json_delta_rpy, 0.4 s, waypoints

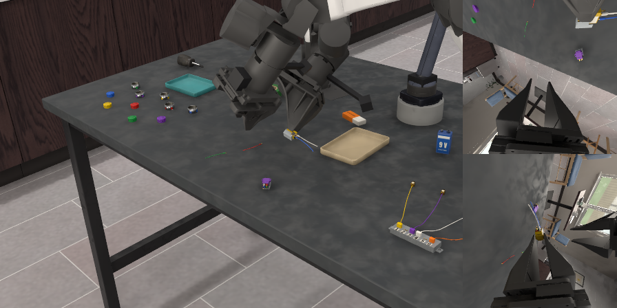R 362 19 90, 84 7 -53, 45 44 78, 16. L 467 16 139, 37 -43 -82, -3 88 -48, 30. Camera 964 876 597, -42 -78 -47, -86 51 -7

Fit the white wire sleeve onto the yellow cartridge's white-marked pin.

{"right": {"position": {"x": -46.3, "y": 9.7, "z": -12.7}, "rotation": {"roll": -5.9, "pitch": 14.7, "yaw": 7.2}, "grip": 0.18}, "left": {"position": {"x": -1.1, "y": 10.5, "z": -8.1}, "rotation": {"roll": 8.5, "pitch": -5.8, "yaw": -22.5}}}
